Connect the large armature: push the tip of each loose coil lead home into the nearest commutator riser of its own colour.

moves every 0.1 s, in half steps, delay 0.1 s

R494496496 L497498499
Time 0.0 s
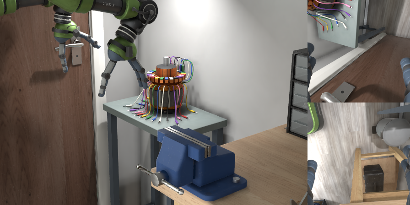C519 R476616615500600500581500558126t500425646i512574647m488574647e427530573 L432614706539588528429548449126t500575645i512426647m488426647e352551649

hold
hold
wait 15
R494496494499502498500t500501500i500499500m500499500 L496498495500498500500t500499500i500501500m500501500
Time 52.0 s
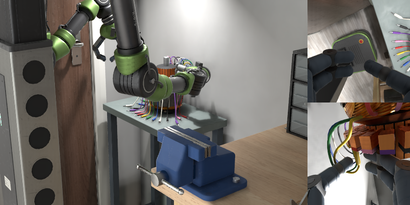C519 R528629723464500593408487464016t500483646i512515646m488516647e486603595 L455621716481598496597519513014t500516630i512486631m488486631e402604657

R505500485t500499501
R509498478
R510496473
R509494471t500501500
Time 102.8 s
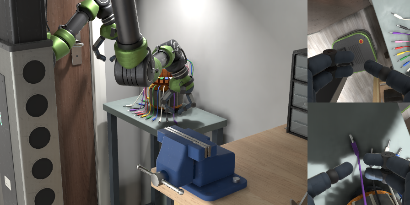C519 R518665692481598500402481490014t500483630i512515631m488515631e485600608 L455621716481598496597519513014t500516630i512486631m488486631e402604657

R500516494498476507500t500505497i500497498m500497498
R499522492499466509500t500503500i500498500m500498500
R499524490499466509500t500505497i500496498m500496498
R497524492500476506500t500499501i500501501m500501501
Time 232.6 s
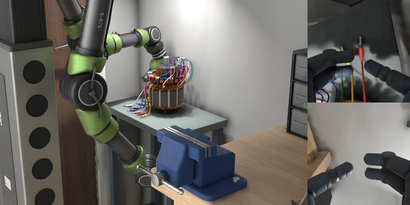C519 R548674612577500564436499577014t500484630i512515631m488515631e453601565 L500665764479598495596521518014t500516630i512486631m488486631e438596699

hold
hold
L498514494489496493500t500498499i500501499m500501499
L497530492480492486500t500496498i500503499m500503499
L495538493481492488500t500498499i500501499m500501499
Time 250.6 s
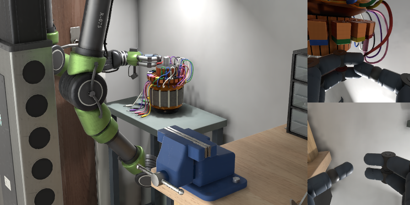C519 R548673612577500564436499577014t500484630i512515631m488515631e453602565 L507626741597502475525500597000t500502625i512498628m488500629e409605664

Lt500492495i500507496m500506495
Lt500493496i500506497
Lt500492495
Li500507496m500507495
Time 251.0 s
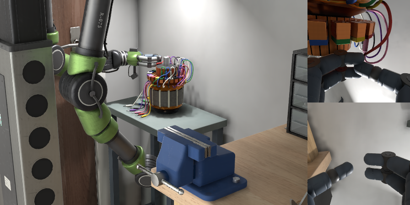C519 R548674612577500564436499577014t500484630i512515631m488515631e453602565 L507626741597502475525500597000t500502626i512498628m488499629e409605664

Lt500494496i500505497m500505496
Lt500497499i500502499m500502498
Lt500500501i500501500m500500499
Lt500503502i500498501m500499501
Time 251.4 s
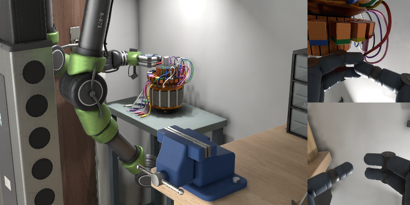C519 R548674612577500564436499577014t500484630i512515631m488515631e453602565 L507626741597502475525500597000t500503626i512498629m488498629e409605664

Lt500503502i500498501m500498501
Lt500502501m500502500
Lt500495496i500505497m500507496
Lt500488490i500510493m500513492
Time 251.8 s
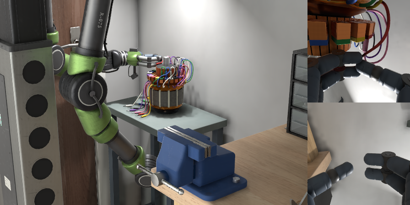C519 R548674612577500564436499577014t500484630i512515631m488515631e453602565 L507626741597502475525500597000t500505628i512496630m488497631e409605664

Lt500485488i500513491m500514490
Lm500513491
Lt500488491
Li500510494
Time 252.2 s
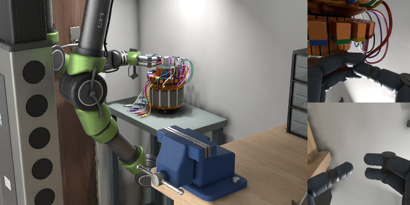C519 R548674612577500564436499577014t500484630i512515631m488515631e453602565 L507627741597502475525500597000t500501624i512499628m488501629e408605664

Lm500512492
hold
hold
Lm500512492
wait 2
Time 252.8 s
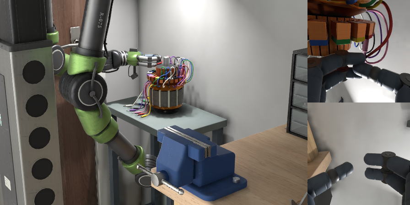C519 R548674612577500564436499577014t500484630i512515631m488515631e453602565 L507626741597502475525500597000t500501624i512500628m488501628e408605664

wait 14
L492498501500494500500
L484496502500488500500
L475496500500482500500
L472494499502480499500t500488492
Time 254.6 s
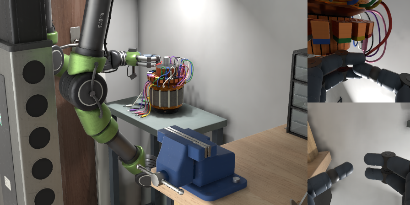C519 R548674612577500564436499577014t500484630i512515631m488515631e453602565 L505626741598502479521500598000t500501624i512500628m488501628e408605662

L469496496500480500500t500494496i500504497m500505496
L471496497500482500500t500506502i500493501m500493500
L480496497499486498500t500515504i500485502m500484502
Lt500515505i500486502m500485502
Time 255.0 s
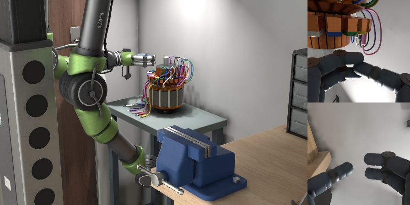C519 R548673612577500564436499577014t500484630i512515631m488515631e453602565 L501626741599502489511500599000t500502625i512498629m488499629e404604656

hold
L498500501500500500500
Lt500502500m500498500
hold
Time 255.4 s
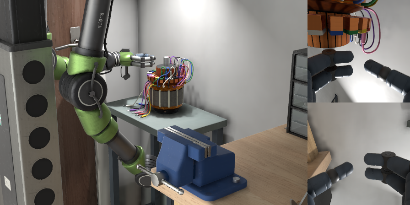C519 R548673612577500564436499577014t500484630i512515631m488515631e453602565 L500626741600501492508500600015t500516630i512484631m488485631e403604654

hold
L508498510505488509500t500502500i500498500m500497500
L514498523511476519500
L516494534519470525500m500498500
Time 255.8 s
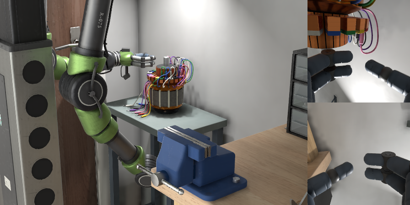C519 R548673612577500564436499577014t500484630i512515631m488515631e453602565 L500626742600504495505499600018t500518629i512483631m488483631e403604654

L514492540525470527500
L513492544528472526500
L512492545530476525500
L510494539527482522500
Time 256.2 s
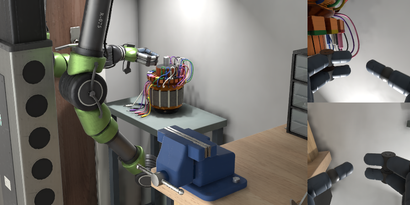C519 R548673612577500564436499577014t500484630i512515631m488515631e453602565 L503625748598518512490486599020t500519630i512482631m488482631e401604655

L506496530522488520500
L506498523519494517500
L505498520519496517500
L507502519523498522500
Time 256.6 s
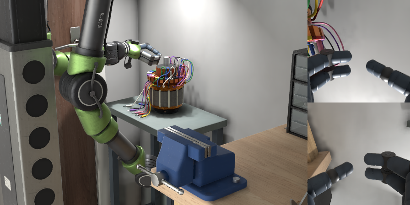C519 R548673612577500564436499577014t500484630i512515631m488515631e453602565 L505625755593528524485469594020t500519630i512482631m488482631e402604657

L507506519526500527500
L508506516525504527500
L506506511521506522500
L505506507517508519500
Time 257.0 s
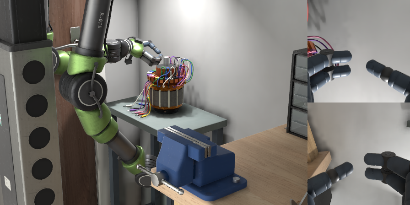C519 R548674612577500564436499577014t500484630i512515631m488515631e453602565 L506626759588537528491454588020t500519630i512482631m488482631e404605660

L501506504515506518500
L501506504516510522500
L503508503518514527500
L503510501521518535500
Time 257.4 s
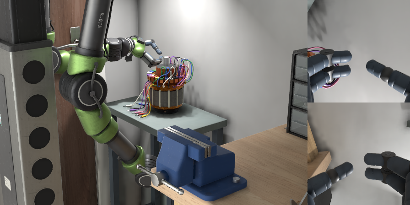C519 R548673612577500564436499577014t500484630i512515631m488515631e453602565 L506628759585545528502445583020t500519630i512482631m488482631e405605661

L500512500520520538500
L497512497518522538500
L494510496516522539500
L493510492514524540500
